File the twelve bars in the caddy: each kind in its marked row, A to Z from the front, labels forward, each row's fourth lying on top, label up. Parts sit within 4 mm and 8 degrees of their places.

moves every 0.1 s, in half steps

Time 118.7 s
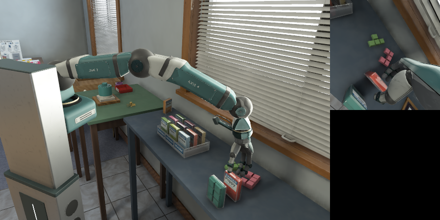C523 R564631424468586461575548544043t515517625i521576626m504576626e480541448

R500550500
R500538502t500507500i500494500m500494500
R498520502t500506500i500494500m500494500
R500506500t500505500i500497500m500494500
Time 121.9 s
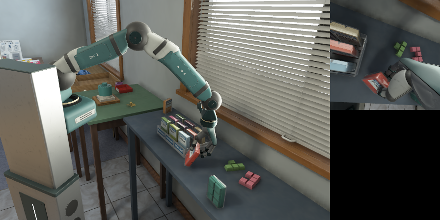C523 R533635464437578501578563499019t515531623i521565625m504565625e475520464

R498520502500498498500
R498518502500498498500t503519494i499486495m500493497
R502514504500500498500t501506498i500495499m500497499
R510508505500502498500t500499500i500501500m500501500
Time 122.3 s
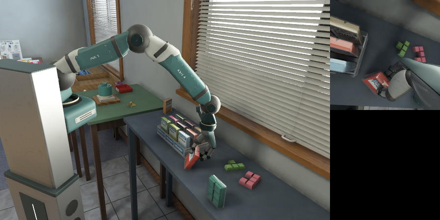C523 R533639464438578500578562500020t516530624i521565625m504565625e476522464

R516506503500504498500t499497500i500503500m500504500
R518504500500504498500t499500500i500501500m500501500
R520504498500506498500t499498500i500502500m500503500
R522508500500506498500t500493500i500506500m500506500
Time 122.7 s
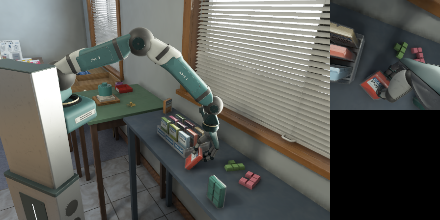C523 R537640465439579502579561498024t515529623i521568625m504567625e477525464

R522512500500504498500t500480501i500518500m500518500
R516518501500502498500t500493501i500505500m500505500
R510520499500502496500t500486500i500512500m500512500
R504518500499502494500t500496500i500503500m500502500
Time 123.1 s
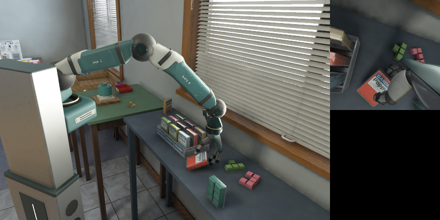C523 R540644465440580503580560496048t515516624i521579626m504579625e479530464

R498514500499500492500t500484500i500516500m500516500
R494512501499500490500t500494500i500506500m500503500
R490506501498500482500t500487500i500516499m500513500
R486502501498500476500t500494500i500510499m500506500
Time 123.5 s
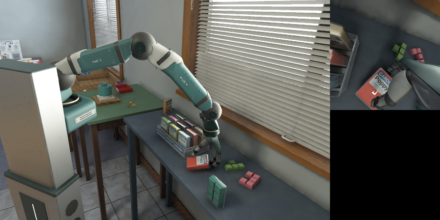C523 R540647465447585503584553495072t515504625i521593626m504589625e478527464

R486502501497500470500t501483498i500521495m500518499
R488506501499500468500t501493500i500504500m501508500
R492510501499500468500t500487497i500510496m501519495
R492512501498500472500t500490496i500503498m501512496
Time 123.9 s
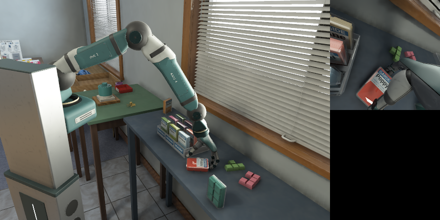C523 R538648465467594502594533495096t515490624i521607624m504605625e474519464

R496508500499500484500t500490496m500508497
R498502500499500494500t500495497
hold
hold
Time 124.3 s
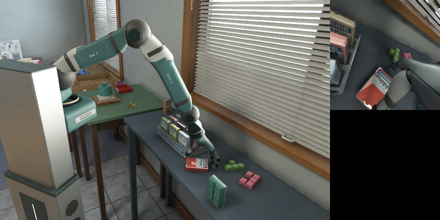C523 R538649465474597501596526495096t515482620i521608623m504613622e474518464

R498502500502504496500t500498499i500507496m500501499
R496504500501506490500t500498499i500507496
R494508499502506482500i500506496
R492510499502506476500i500505497
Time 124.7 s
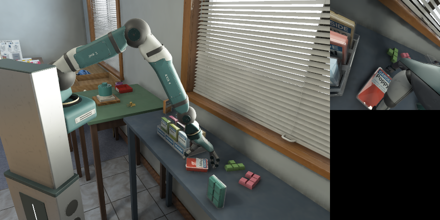C523 R537650465481598503598519492096t515480619i521611622m504614621e473517464

R492510501500504474500
R494510501500500474500t500505503i500493503m500495503
R496508500498500480500i500491503
R496506500499500486500t500505503
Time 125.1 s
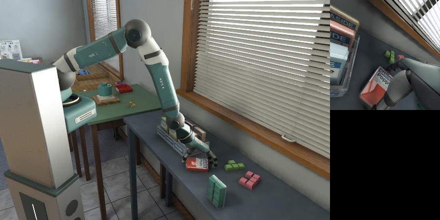C523 R537652465499600503600502490096t515483621i521605625m504611623e474518464

R498504500t500505503i501495501m500495503
Rt500506503m500495502
Rt500502500i501505498m500495501
Rm500495500
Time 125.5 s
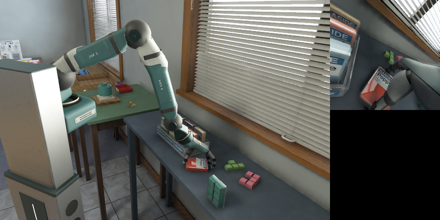C523 R537652465502600503600499490096t515485622i521598626m504605625e474519464

Rt500501500m500495500
Rt501500500m500494500
Rt500499500m500495500
Rm500495500
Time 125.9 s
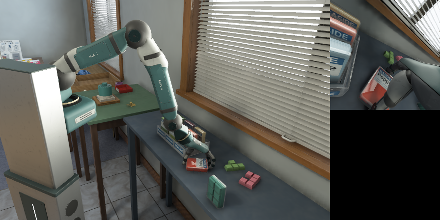C523 R537652465502600503600499491096t515485622i521600626m504598625e474519464

Rm500495500
Rm500495500
R500502500m500495500
Rt500502501m500499500
Rt500513504i500497501m500497500
Rt500525505i499489502m500493500
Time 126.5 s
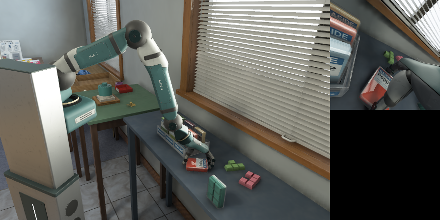C523 R537653465502600503600499491096t515485622i521599626m505594625e474519464

Rt501533505i499484503m500490500
Rt501530504m500488499
Rt500532505i500481501m500482499
Rt500532504
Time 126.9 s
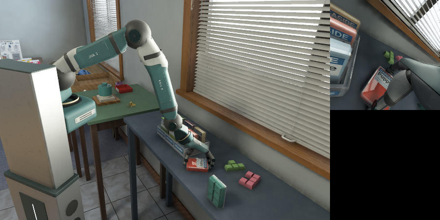C523 R537652465501600503600499491092t515489623i521597627m504595625e474519464

R500498500m500483499
R500482500i500486501
R500458502
R499426506500500498500
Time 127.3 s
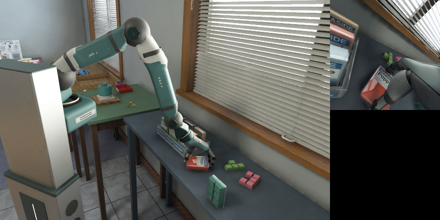C523 R537648465501600503600499491091t515489623i521595627m504595625e472515464

R493406515500498500500
R489400533500492500500
R483406554500488500500
R477422576500484500500
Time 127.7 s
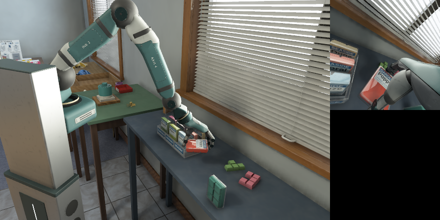C523 R535631470502600503600498494091t515489623i521595627m504595625e461500468

R470438591500480500500
R467456601498476500500
R465468607498474502500
R466480611500474502500
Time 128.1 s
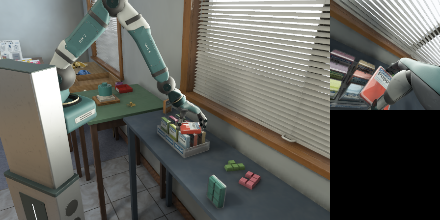C523 R529619488502600502600498509091t515489623i521595627m504595625e452492476

R466488613500474500500t499532504i500484501
R462496614500474500500
R462498616500474500500
R462504614500474500500
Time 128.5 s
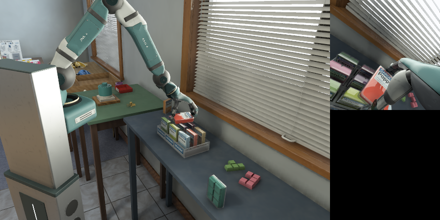C523 R520617513501600502595498530091t515489623i521595626m504595625e448491485

R464510614500474500500
R465518607500476500500
R468524595500478500500
R476528568500484500500
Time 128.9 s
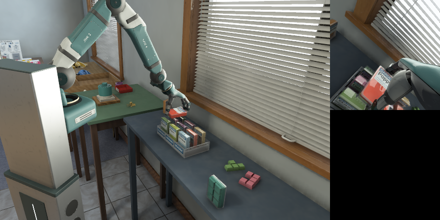C523 R514620534501600501589499546091t515489623i521595626m504595625e448494495

R486526541500492500500
R494516521
hold
R498500502500500500500t499531504
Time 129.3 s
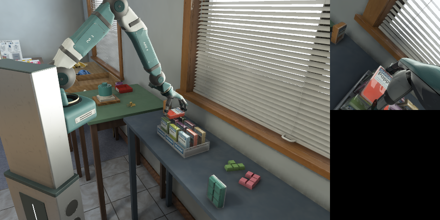C523 R512624539501600501587499550091t515489623i521595626m504595625e449496498

hold
R498500500
R496508500498498500500
R496514500498496500500
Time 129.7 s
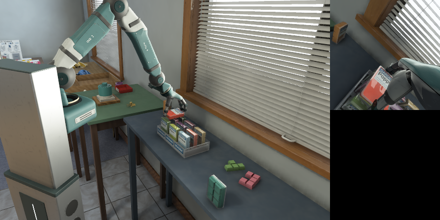C523 R511625539501600501586499551091t515489623i521595626m504595625e450497498

R498514500
R498512500
hold
R500504500t499523504i500488501m500487499
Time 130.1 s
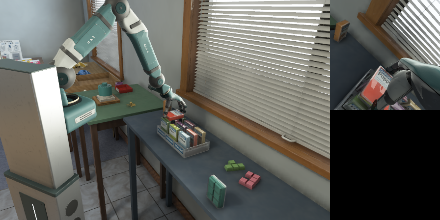C523 R511627540501600500586499551091t515489623i521595626m504595625e451498499

R500504500500500500500t500508502i500496501m500496500
Rt500499499i500501500m500501500
Rt500497498i500503500m500503500
Rt500495497i500504500m500505500
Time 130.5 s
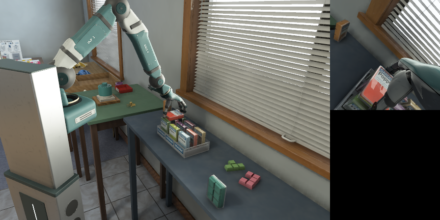C523 R511627539501600500586499551096t515486622i521598626m504597625e451498499

Rt500489494i500516494m500519496
Rt500492496i500517492m500517496
Rt500498499i500513494m500512497
Rt501502501i500504497
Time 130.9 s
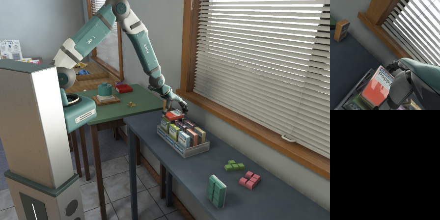C523 R511627539501600500586499551096t515478618i521613620m504613622e451498499

Ri500499500
hold
hold
Rt499500500
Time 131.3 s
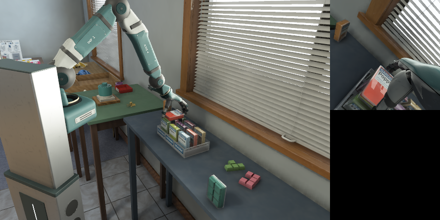C523 R511627539501600500586499551096t516480619i521613620m504614622e451498499

R500496500
R500480504498496500500
R497464512494490501500t500505503i500497503m500492504
R493464539484472499500t500512505i500491505m500486503
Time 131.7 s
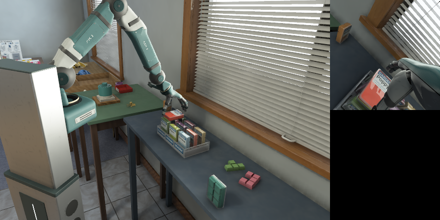C523 R511623541501600497583501556096t515482620i521612621m504611624e449496499

R490472565476454498500i500489505m500486503
R489486581470442497500t500511503i500486503m500488500
R486496588468438497500m500487500
R484500588469436495500i500487500m500488500
